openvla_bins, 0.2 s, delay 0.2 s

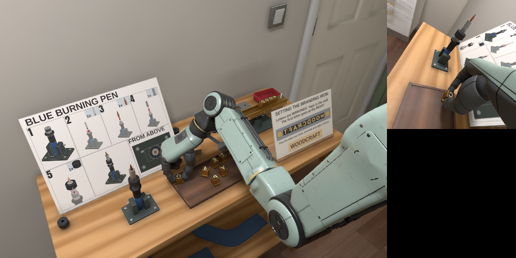R -45 144 889, 1 77 63, -98 13 -14, 6, tips 19 39 149, 21 74 150, 8 52 89, -14 48 80. Base. Camera 1532, -2 -77 -63

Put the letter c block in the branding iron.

130 125 128 128 129 129 0 128 136 125 129 119 125 128 128 125 128 128 126 128 128 128
